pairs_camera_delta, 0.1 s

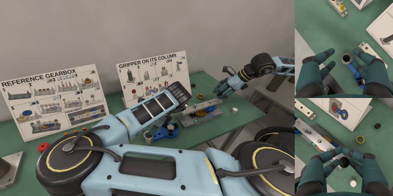R 373 -29 715, -42 49 76, 48 -59 65, 0, tips 19 -10 127, 19 3 125, -19 19 130, -19 -18 131. L -5 118 568, -43 57 70, 32 -63 71, 42, tips 19 29 131, 19 -29 131, -19 -29 131, -19 29 131. Base. Camera 588, -3 -75 -66

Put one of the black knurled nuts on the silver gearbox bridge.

R: position x=+0 y=+2 z=-1 rotation rx=-0.3 ry=-0.3 rz=-0.2 thumb thumb_x=+0 thumb_y=+2 thumb_z=-1 index index_x=+0 index_y=-3 index_z=-1 middle middle_x=+0 middle_y=-20 middle_z=-8 ring ring_x=+0 ring_y=+20 ring_z=-9 | L: position x=+0 y=+0 z=+0 grip=+1 thumb thumb_x=+0 thumb_y=+0 thumb_z=+0 index index_x=+0 index_y=+0 index_z=+0 middle middle_x=+0 middle_y=+0 middle_z=+0 ring ring_x=+0 ring_y=+0 ring_z=+0 | base forward=+0 left=+0 turn_left=+0.0
